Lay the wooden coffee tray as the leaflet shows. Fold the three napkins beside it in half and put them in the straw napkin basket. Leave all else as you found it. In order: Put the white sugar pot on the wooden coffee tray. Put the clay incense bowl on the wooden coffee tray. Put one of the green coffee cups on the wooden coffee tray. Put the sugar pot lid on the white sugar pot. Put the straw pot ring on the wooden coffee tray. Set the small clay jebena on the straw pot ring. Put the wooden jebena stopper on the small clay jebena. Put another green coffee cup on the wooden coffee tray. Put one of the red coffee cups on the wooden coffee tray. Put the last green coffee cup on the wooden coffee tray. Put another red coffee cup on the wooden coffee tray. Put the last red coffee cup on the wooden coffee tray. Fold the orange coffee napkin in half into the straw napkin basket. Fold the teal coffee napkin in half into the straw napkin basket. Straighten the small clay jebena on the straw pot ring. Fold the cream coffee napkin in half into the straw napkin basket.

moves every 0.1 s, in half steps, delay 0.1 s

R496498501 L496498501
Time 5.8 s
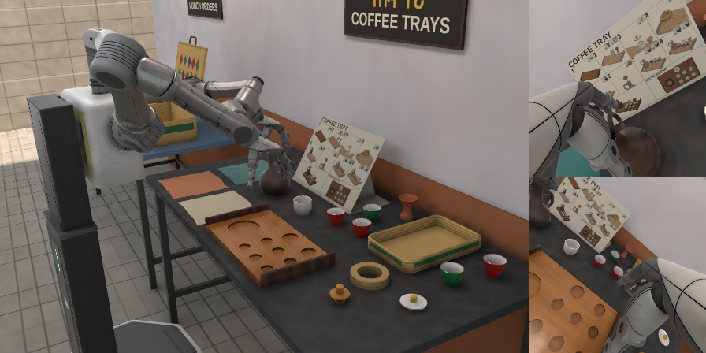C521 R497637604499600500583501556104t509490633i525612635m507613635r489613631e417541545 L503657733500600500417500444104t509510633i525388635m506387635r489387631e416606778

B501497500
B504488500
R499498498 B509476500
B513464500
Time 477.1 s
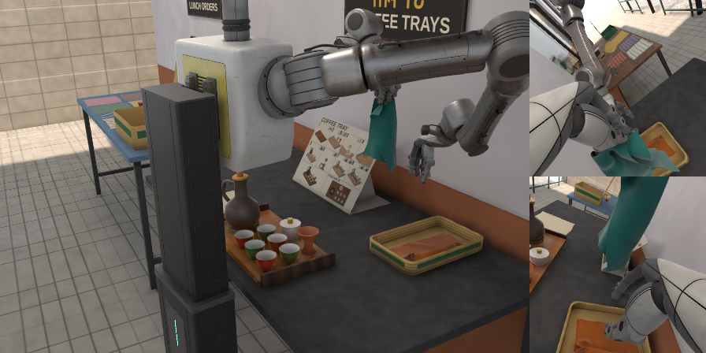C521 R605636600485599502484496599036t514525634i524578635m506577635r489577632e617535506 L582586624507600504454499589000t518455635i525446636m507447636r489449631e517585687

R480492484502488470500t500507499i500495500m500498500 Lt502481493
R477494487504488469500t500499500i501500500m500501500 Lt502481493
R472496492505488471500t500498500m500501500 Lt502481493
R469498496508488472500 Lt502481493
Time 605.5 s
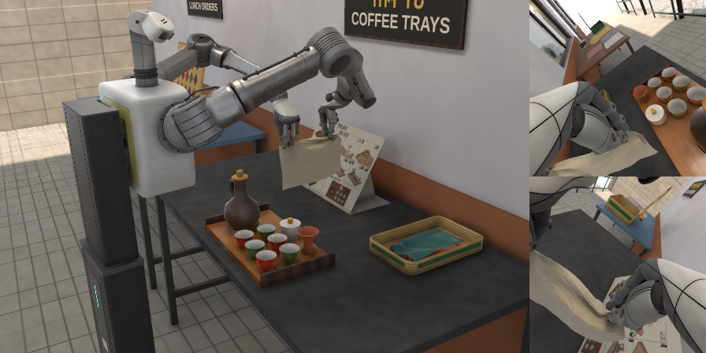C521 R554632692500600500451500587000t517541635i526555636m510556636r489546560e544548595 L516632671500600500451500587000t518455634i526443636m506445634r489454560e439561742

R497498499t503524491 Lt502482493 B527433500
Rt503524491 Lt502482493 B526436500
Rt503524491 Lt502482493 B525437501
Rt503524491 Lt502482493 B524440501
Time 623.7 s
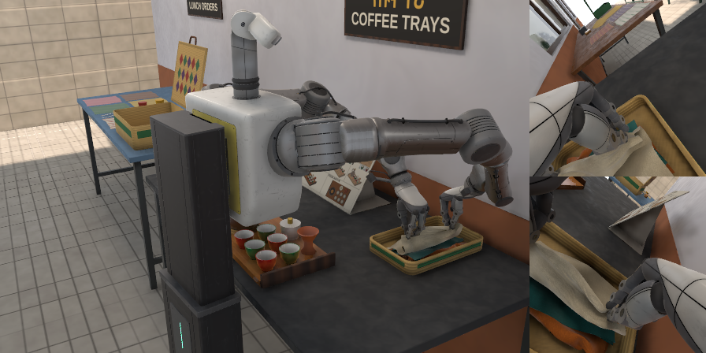C521 R640689627500600500451500587000t517542635i526555636m506555636r489546560e620591543 L603684605500600500451500587000t518455634i525444636m506446634r489454560e533596677

R487492519t503524491 L485490520t502481492
R485496520t503524490 L486494522t502481492
R485500520t503524490 L485500518t502481492
R487508517502500499500t503524491 L485506518t502481492
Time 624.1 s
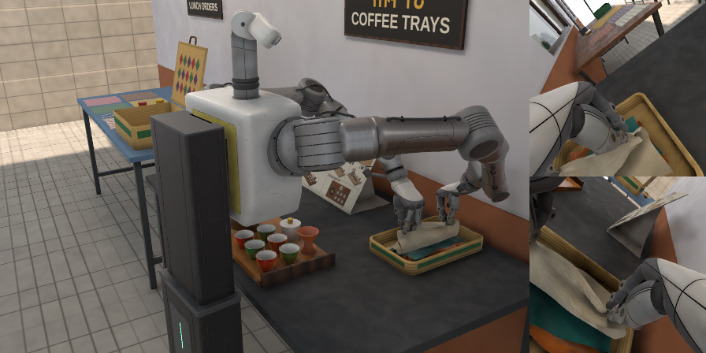C521 R638687631500600500451500587000t517542635i526555636m506555636r489546560e619590546 L601683609500600500451500587000t518455634i525444636m506446634r489454560e531595681

R492514509t503524491 L488510515t502481492
R498516501t503524491 L494516506t502481492
R504514492t503524491 L499520496t502481492
R506512485t503524491 L503518489t502481492
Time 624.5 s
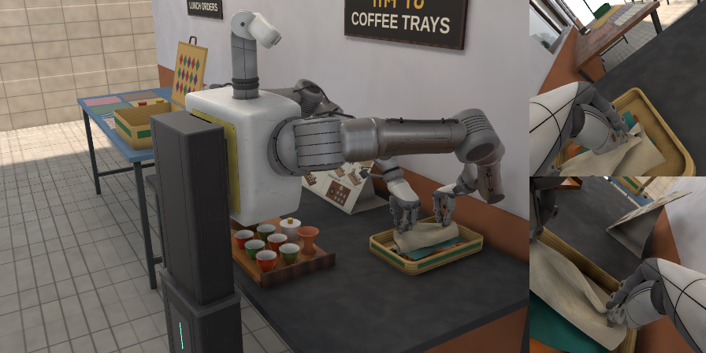C521 R637690633500600500451500587000t517542635i526555636m506555636r489546560e619592547 L599685612500600500451500587000t518455634i525444636m506446634r489454560e528597682

R508508480t503524491 L503516484t502481492
R509506478t503524491 L504514482t502481492
R510504480t503524491 L505512484t502481492
R507504483t503524491 L505510484t502481492
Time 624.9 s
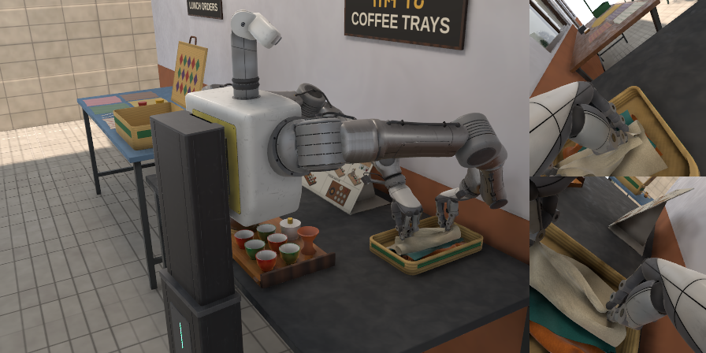C521 R639692630500600500451499587000t517542635i526555636m506555636r489546560e619594545 L600689610500600500451500587000t518455634i525444636m506446634r489454560e530600680

R506502485t503524491 L503508489t502481492
R503502489t503524491 L501504491t502481492
R502500493t503524491 L500502494t502481492
Rt503524490 Lt502481492
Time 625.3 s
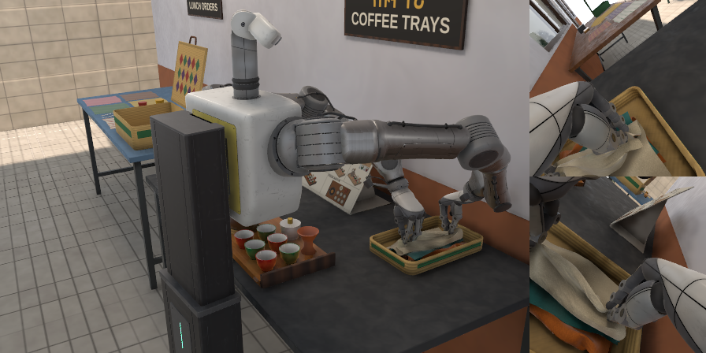C521 R640693627500600501451499587000t517542635i526555636m506555636r489546560e620595543 L602691607500600500451500587000t518456634i525444636m506446634r489454560e532601678

Rt503524490 Lt502481492
Rt503524491 Lt502481492
Rt503524491 Lt502481492
R497494499t503524491 L497494497t502481492
R497490499503500501500t503524491 L497490497503500501500t502481492
R499484498508500504500t503524491 L498482494507500502500t502481492
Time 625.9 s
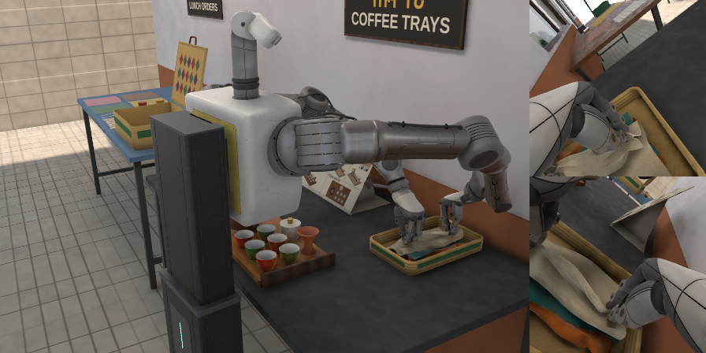C521 R640693626500600500451499587000t517542635i526555636m506555636r489546560e620595543 L602691607500600500451500587000t518456634i525444636m506446634r489454560e532601678

R499478496510500505500t503524491 L499476492510500505500t502481492
R499472496513500506500t503524491 L503468489511500507500t502481492
R497468499518498509500t503524491 L503464489513500506500t502481492
R495470504520498510500t503523491 L498464494516500509500t502481492e528452470
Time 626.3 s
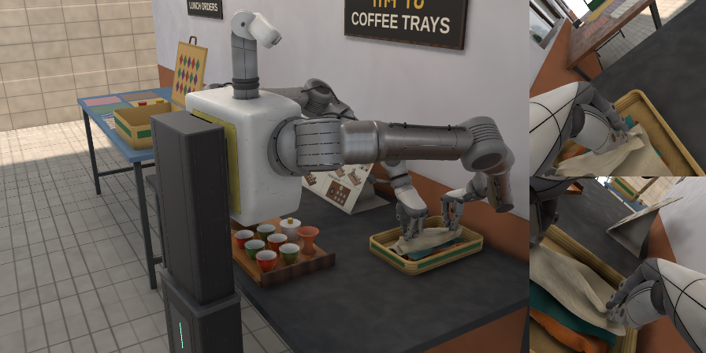C521 R640689626496600507451492587000t517542635i526555636m506555636r489546560e621595539 L602686606497600506451493587000t518455634i525444636m506446634r489454560e536593674

R491476510523500513500t503524491 L495466504521500512500t502481492e529448467
R489480516524500515500t503524491 L491470511525500513500t502481492e527444461
R485486520526500514500t503524491 L487476517526500514500t502481492
R484492522525500513500t503524491e490542501 L484484522526498514500t502481492
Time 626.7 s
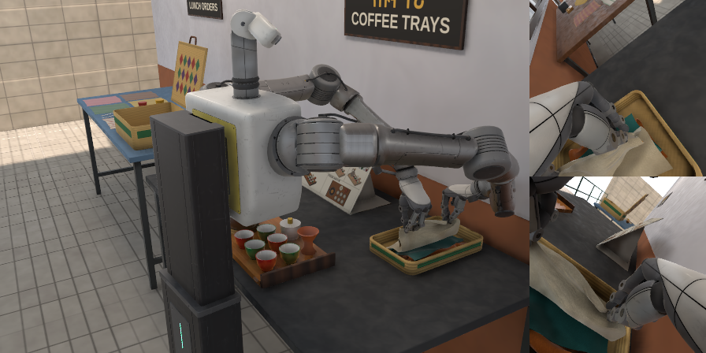C521 R639684629487597522452474584000t517542635i526555636m506555636r489546560e621599533 L602680607489597520452477585000t518455634i525444636m506446634r489454560e542581667

R484498522523500511500t503524491e489544512 L481494525524498515500t502482492
R485502524518500509500t503524491e486546515 L481500525521500512500t502482493
R486506522515500508500t503524491 L484506520518502511500t502482493
R489504516513500506500t503524490 L489504516515500508500t502482493
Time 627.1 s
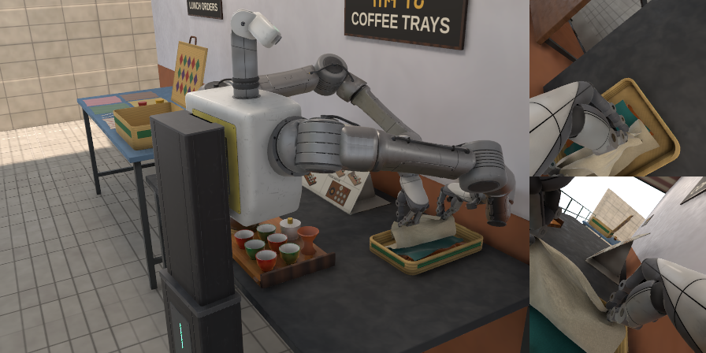C521 R636683634479590537455457579000t517542635i526555636m506555636r489546560e620607533 L598678613480591536455459579000t518455634i525443636m506446634r489454560e546573661

R491502510508500506500t503524490 L489504512510500505500t502482493
R494498506505500503500t503524491 L490502508505500503500t502482493
Rt503524491 L492500503503500501500t502482493i498512495
Rt503524491 Lt502482493
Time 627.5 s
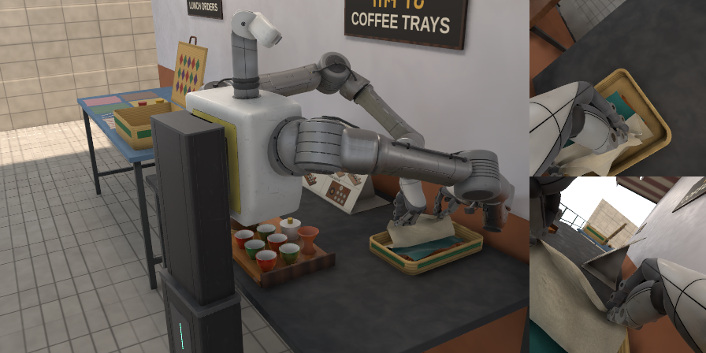C521 R634684637475587543457450575000t517542635i526555636m506555636r489546560e618612534 L597679616476587543457451576000t518455634i525443636m506445634r489454560e547571658

Rt503524491 Lt502482493
Rt503524491 Lt502482493
Rt503524491 Lt502482493i496510496
Rt503524490 Lt502482493
R496502501t503524490 L496502499t502482493
R496508501t503524491 L496506499t502482493
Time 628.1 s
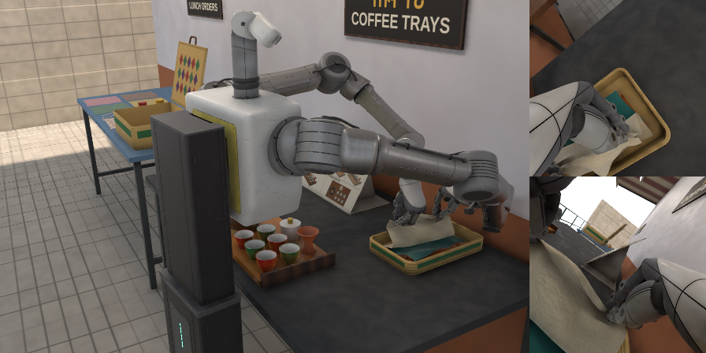C521 R634684637475587543457450575000t517542635i526555636m506555636r489546560e618612534 L597679616476587544457450575000t518455634i526444636m506445634r489454560e547571657

R496514501t503524491 L496512501t502482493m500509496
R498516501t503524491 L496516501t502482493
R498518501t503524491 L494520502t502482492i497511495
R497518499499502498500t503524491 L494522500t502482492i497512495
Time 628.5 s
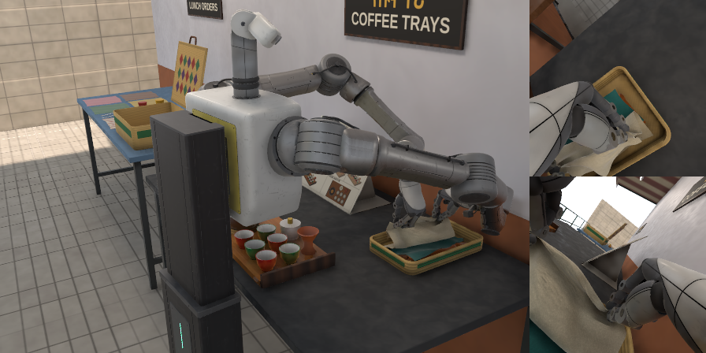C521 R634687637475587543457450575000t517542635i526555636m506555636r489546560e617615536 L597682616476587544457450575000t518454634i526443636m507445635r489454560e548573657

R501518491497502497500t503524491 L495522497498500501500t502482492
R506514485494500496500t503524490 L498520494496500499500t502482492
R509508482494500494500t503524490 L501518489495500497500t502482493
R509504482492500494500t503524491 L502516487492500496500t502482493
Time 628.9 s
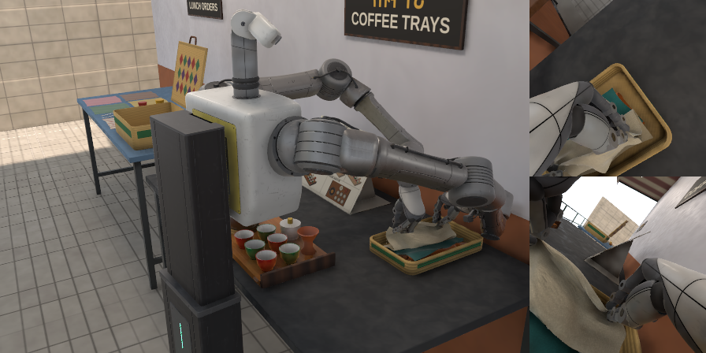C521 R635691636476588542457452576000t517542635i526555636m506555636r489546560e616617536 L597686616475587543457451576000t518455634i527444636m508445635r489454560e548577657

R510502480489500493500t503524491 L503510484490500495500t502481493
R508500480489500493500t503524491 L505508484489500491500t502481493
R508498480489500491500t503524491 L504506482487500492500t502481492
R510498480489500491500t503523491 L504506482485500492500t502482492
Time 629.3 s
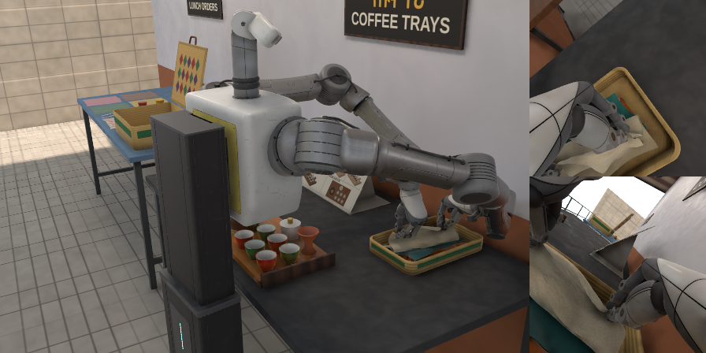C521 R637692632480591536455459579000t517542635i526555636m506555636r489546560e618614535 L599689613479590538456457578000t518454634i527444636m508445635r489454560e548581658

R509500482489500493500t503523490 L503504484487500492500t502481492
R506500485490500495500t503523490 L502504487489500493500t502481492
R505498490492500496500t503523491 L501500491492500494500t502481492
R503498491t503524491 L500500494492498496500t502481492
